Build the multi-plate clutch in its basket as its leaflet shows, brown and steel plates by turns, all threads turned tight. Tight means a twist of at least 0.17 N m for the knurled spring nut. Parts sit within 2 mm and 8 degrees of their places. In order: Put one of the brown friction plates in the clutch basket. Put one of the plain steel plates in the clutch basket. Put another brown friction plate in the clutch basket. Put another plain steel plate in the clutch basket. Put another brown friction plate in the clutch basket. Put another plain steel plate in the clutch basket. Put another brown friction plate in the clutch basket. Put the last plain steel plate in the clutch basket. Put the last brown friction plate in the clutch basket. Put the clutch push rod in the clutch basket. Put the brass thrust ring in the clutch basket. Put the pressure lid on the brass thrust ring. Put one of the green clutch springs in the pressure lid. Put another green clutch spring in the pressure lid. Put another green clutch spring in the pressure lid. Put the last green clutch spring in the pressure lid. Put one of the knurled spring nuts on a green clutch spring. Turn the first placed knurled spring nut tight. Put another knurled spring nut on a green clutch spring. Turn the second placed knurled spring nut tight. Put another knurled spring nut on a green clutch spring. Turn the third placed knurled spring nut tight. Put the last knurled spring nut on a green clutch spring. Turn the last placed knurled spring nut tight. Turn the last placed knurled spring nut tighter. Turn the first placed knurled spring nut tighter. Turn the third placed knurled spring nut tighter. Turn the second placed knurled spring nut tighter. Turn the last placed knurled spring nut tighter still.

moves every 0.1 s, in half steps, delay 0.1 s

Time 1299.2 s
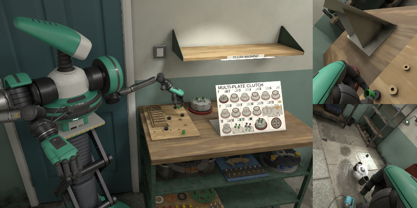C527 R432630388511599492579486440004t515532625i516561626m507543574r490540566l479539559e323595406 L536674598512599501401512508004t515466623i516439625m507456563r490458557l478460551e427656594

L588454562502492473500
L594466566501498494500
L598482570499506521500
L594494566498512538500
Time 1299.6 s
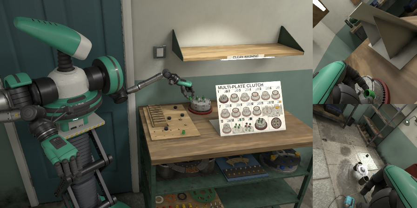C527 R432630388511599492579486440004t515532625i516561626m507543574r490540566l479539559e323595406 L555665611528596504404528503004t515466623i516439625m507455563r490457556l478459551e441654597

L580508553497514540500
L554516535498510531500
L525516517500504516500
L506512506
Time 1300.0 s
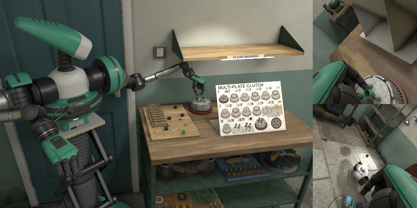C527 R433630388511599492579486440004t515532625i516561626m507543574r490540566l479539559e323595406 L571666622503600499401503511004t515466623i516439625m507455563r490457556l478459551e468636603

L499506502502500501500
hold
hold
hold
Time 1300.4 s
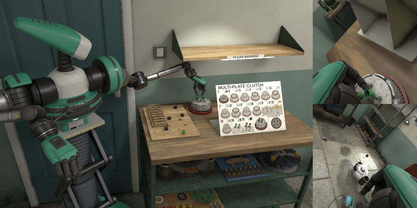C527 R432630388511599492579486440004t515532625i516561626m507543574r490540566l479539559e323595406 L571667623500600500401500512004t515466623i516439625m507455563r490457556l478459551e470635602

hold
L499502502499500497500
L499504502
hold
